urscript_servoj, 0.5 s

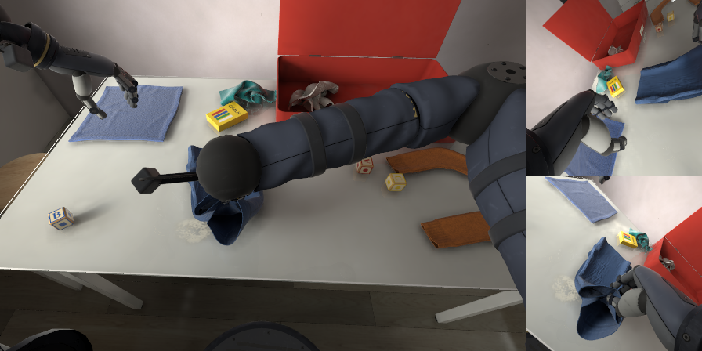R joints 94 4 -95 117 -122 88 -79, 384 105 113, -7 0 -100, 97 25 -6, 0, tips 19 47 122, 24 60 126, 3 53 124, -12 50 122, -28 52 110. L joints 85 73 -73 93 105 -69 -27, 542 371 192, 0 0 -100, -71 70 0, 50, tips 15 -15 124, 21 -79 125, 4 -79 125, -13 -80 122, -28 -82 109. Torso joints 566. Base. Head 6 52. Camera 125 8 531, 61 6 -79, 10 -99 0
servoj([1.6367, 0.0701, -1.6633, 2.0410, -2.1292, 1.5436, -1.3832]) # right
rq_move(255) # right
set_thumb([0.019, 0.047, 0.122]) # right
set_index([0.024, 0.060, 0.126]) # right
set_middle([0.003, 0.053, 0.124]) # right
set_ring([-0.012, 0.050, 0.122]) # right
set_little([-0.028, 0.052, 0.110]) # right
servoj([1.4771, 1.2745, -1.2686, 1.6147, 1.8337, -1.2004, -0.4682]) # left
rq_move(123) # left
set_thumb([0.015, -0.015, 0.124]) # left
set_index([0.021, -0.079, 0.125]) # left
set_middle([0.004, -0.079, 0.125]) # left
set_ring([-0.013, -0.080, 0.122]) # left
set_little([-0.028, -0.082, 0.109]) # left
set_torso([0.566])
set_base([0.000, 0.000, 0.0000])
set_head([0.1032, 0.9085])

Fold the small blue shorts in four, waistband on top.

servoj([1.6572, 0.0983, -1.6119, 1.8752, -2.0274, 1.4585, -1.5914]) # right
set_thumb([0.021, 0.078, 0.102]) # right
set_index([0.019, 0.033, 0.114]) # right
set_middle([0.004, 0.044, 0.119]) # right
set_base([0.000, 0.000, 0.0001])
set_head([0.1026, 0.9059])
